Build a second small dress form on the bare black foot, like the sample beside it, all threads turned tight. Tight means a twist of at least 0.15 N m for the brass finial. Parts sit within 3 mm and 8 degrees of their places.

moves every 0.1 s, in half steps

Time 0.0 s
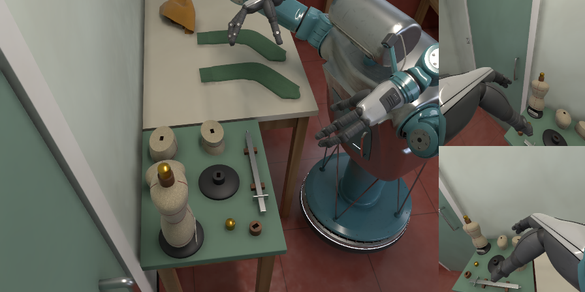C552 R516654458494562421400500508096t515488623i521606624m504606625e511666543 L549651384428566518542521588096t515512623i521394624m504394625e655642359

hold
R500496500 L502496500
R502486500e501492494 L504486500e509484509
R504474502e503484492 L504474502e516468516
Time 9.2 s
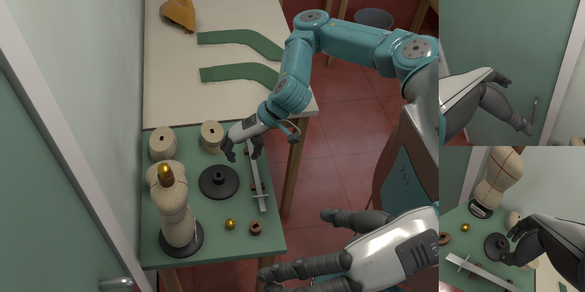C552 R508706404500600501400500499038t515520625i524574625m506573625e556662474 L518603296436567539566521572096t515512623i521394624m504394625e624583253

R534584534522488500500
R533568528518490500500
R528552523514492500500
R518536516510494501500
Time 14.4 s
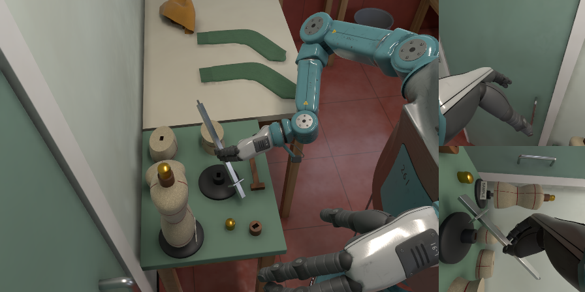C552 R494710412425553539439465429010t515538625i522563626m504563629e563667478 L518603296436567539566521572096t515512623i521394624m504394625e624582253

R493464493528472533500
R495464493529472531500
R496464496529474531500
R496464496529474531500
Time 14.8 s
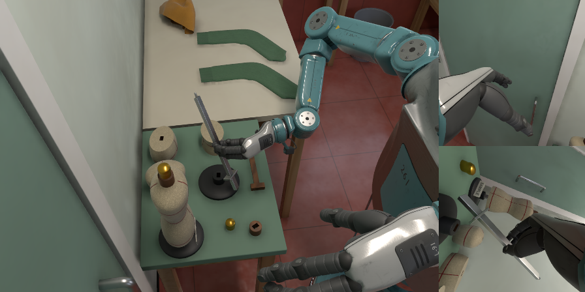C552 R493701411408526530462470412010t515538625i522563626m504563629e566665481 L518603296436567539566521572096t515512623i521394624m504394625e624583253

R496466496529474531500
R496466496531474532500
R496468496531474530500
R496474498529478527500
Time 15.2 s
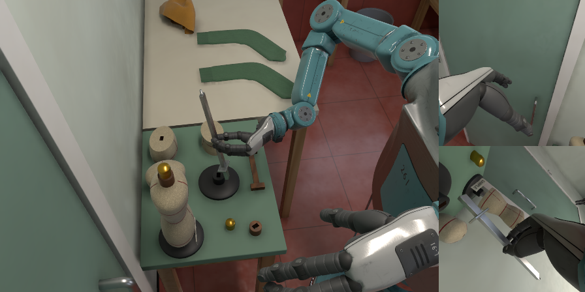C552 R492693409401500515485485402010t515538625i522563626m504563629e570662484 L518603296436567539566521572096t515512623i521394624m504394625e624583253

R496484498525480525500
R496496498522484521500
R496502498516488516500
R498508500511492511500
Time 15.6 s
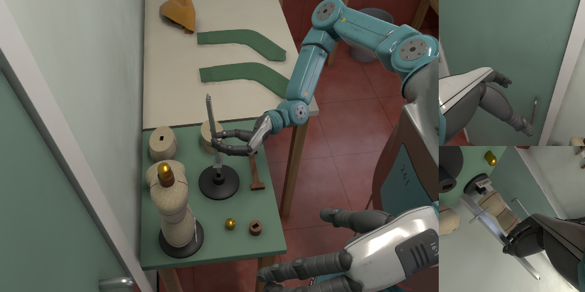C552 R491692409401485504497498400010t515538625i522563626m504563629e571660484 L518603296436567539566521572096t515512623i521394624m504394625e624583253

R500512500507494507500
R500512500
R500510500
hold
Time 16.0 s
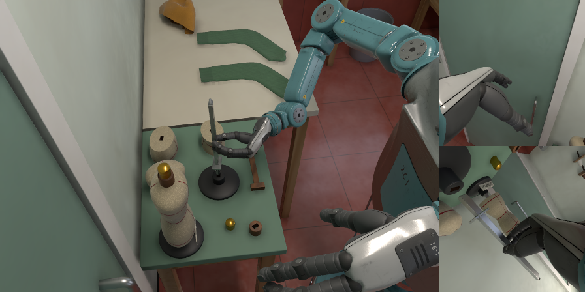C552 R491695408402483501499501400010t515538625i522563626m504563629e571661484 L518603296436567538566521572096t515512623i521394624m504394625e624583253

hold
hold
R500500500
R500502502500498500500
R502506502498496502500
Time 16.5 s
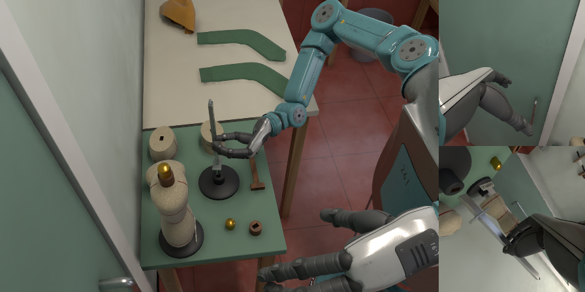C552 R491695408401483501499500400010t515538625i522563626m504563629e571661484 L518603296436567538566521572096t515512623i521394624m504394625e624582253

R502508504498496504500
R504510504498494502500
R502512504498494502500
R502512502
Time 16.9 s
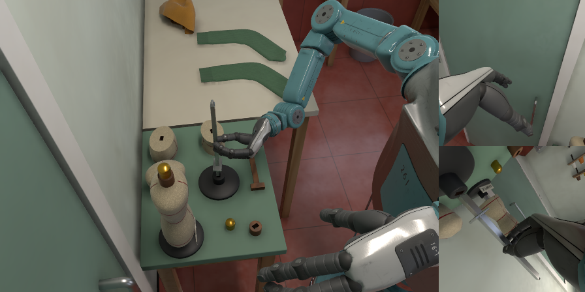C552 R491697409402481497503499400010t515538625i522563626m504564629e571662484 L518603296436567538566521572096t515512623i521394624m504394625e624582253

R502512500
R500512500
R500512500
R500510500e490500497
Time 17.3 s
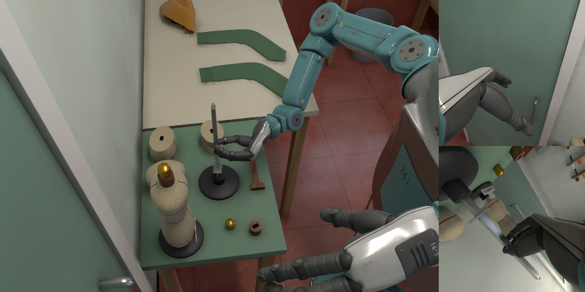C552 R491700409402481497503499400010t515538625i522563626m504564629e570663483 L518603296436567538566521572096t515512623i521394624m504394625e624582253

R500510500
R500510500
R500512500
R500512500
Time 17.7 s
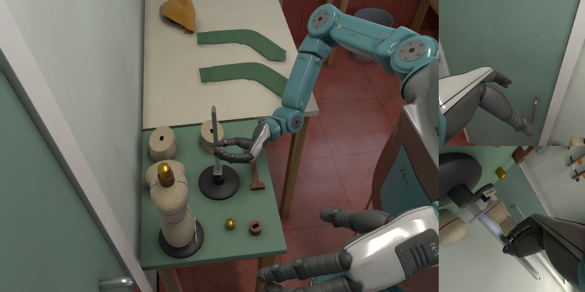C552 R492702409402481497503499400010t515538625i522563626m504563629e569664482 L518603296436567538566521572096t515512623i521394624m504394625e624583253

R500512500
R500512500
R500508500
R500504500
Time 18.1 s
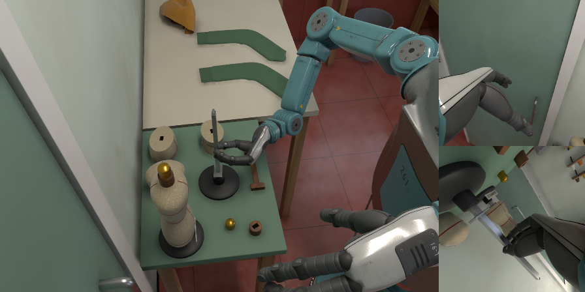C552 R491704409402481497503499400010t515538625i522563626m504564629e568665482 L518603296436567538566521572096t515512623i521394624m504394625e624583253

R500502500
hold
hold
Rt498504498i499491497m500492497
Rt499501499i500497499m500498499
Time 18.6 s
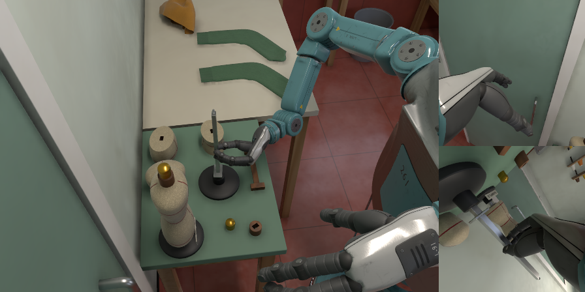C552 R491705409402481497503499400011t515537626i522563626m504563629e568665482 L518603296436567539566521572096t515512623i521394624m504394625e624583253

Rt500501500i500501500m500501500
Rt500501500i500503501m500503501
Rt500500499i500503500m500503500
Rt500499500i500503500m500503500
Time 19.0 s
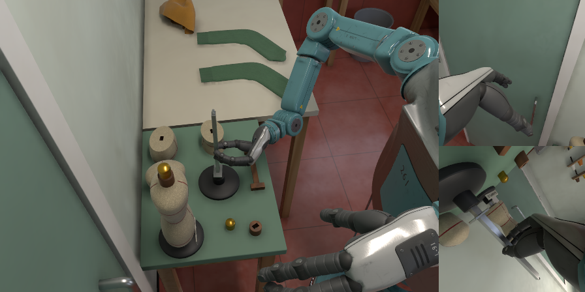C552 R491705409402481497503498400015t515535626i522565627m504566629e568665482 L518603296436567538566521572096t515512623i521394624m504394625e624583253

Rt500493499i500505499m500504498
Rt500488499i501508499m501506497
Rt500486499i501511499m502508497
Ri501507500m502505499
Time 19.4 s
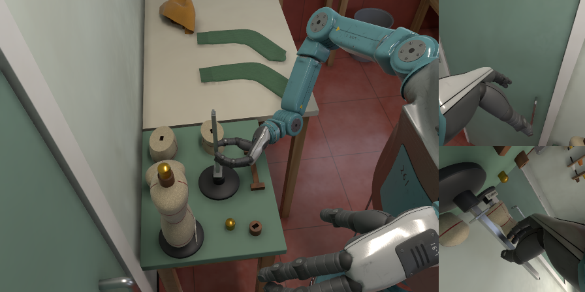C552 R491705409402481497503499400033t515525625i523574626m505572626e568665482 L518603296436567538566521572096t515512623i521394624m504394625e624583253

Rt500495500i501501500m502502499
Rt500493500i501502500m501505500
Rt500489500i501508500m501510500
Rt500484500i500514500m500515500
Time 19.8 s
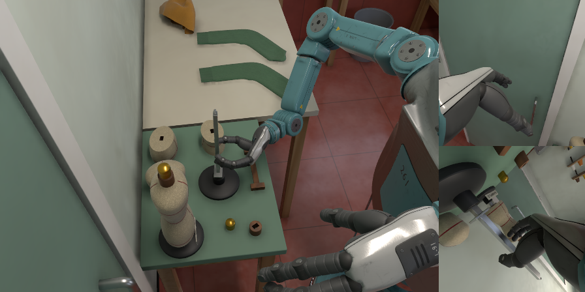C552 R491705409402481497503499400049t515515625i524579626m506579626e568665482 L518603296436567538566521572096t515512623i521394624m504394625e624583253

Rt500483500i500517500m500517500
Rt500482500i500516500m500517500
Rt501484498i500516498m500517499
Rt501489498
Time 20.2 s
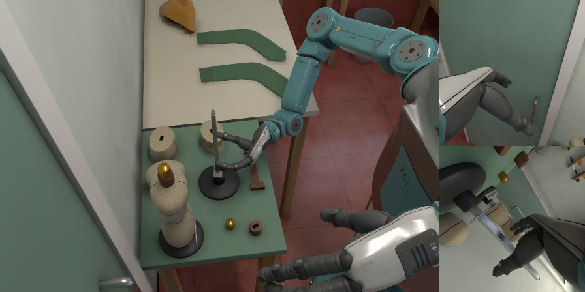C552 R491705409402481497503499400093t515493624i524601625m507601626e568665482 L518603296436567538566521572096t515512623i521394624m504394625e624583253

hold
hold
hold
hold
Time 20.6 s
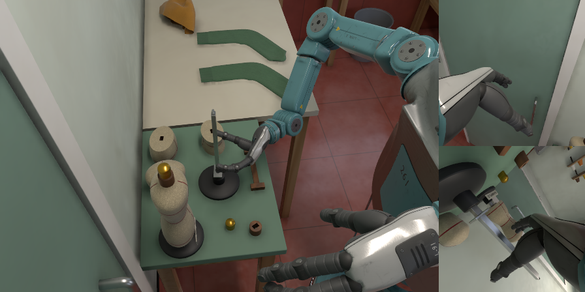C552 R491705409402481497503499400096t516488623i524606624m507606625e568665482 L518603296436567538566521572096t515512623i521394624m504394625e624583253

hold
hold
R506502501
R512502501
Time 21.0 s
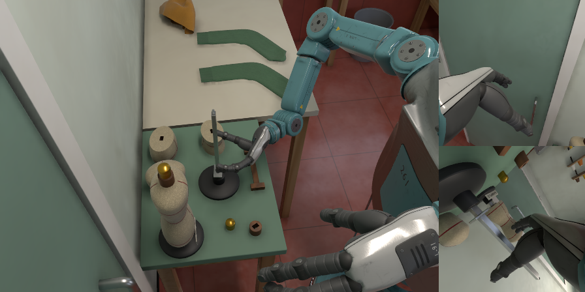C552 R492705409402481497503499400096t516488623i524606624m507606625e568665482 L518603296436567538566521572096t515512623i521394624m504394625e624583253

R522504500
R532506502
R540508506496504496500
R541508513493508491500
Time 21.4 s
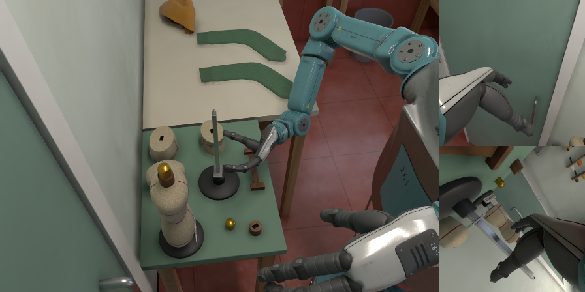C552 R498706410402482498502498400096t516488623i524606624m507606625e571665483 L518603296436567539566521572096t515512623i521394624m504394625e624583253

R538508522489514487500
R535506532486518482500
R524504541481526474500
R509502545477530469500
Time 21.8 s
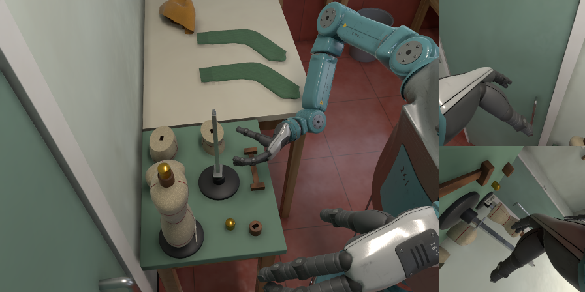C552 R505708417401496512488488401096t516487623i524606624m507606625e576663486 L518603296436567539566521572096t515512623i521394624m504394625e624583253

R495500548474534465500
R484498549470536462500
R475498545470538462500
R465498542470536462500
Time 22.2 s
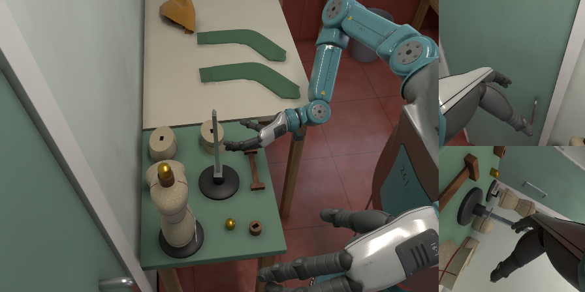C552 R502709428410526535459476412096t516487623i524606624m507606625e579659488 L518603296436567539566521572096t515512623i521394624m504394625e624583253

R456496537468536462500
R450496535466536462500
R444498530466534462500
R439498527464532462500
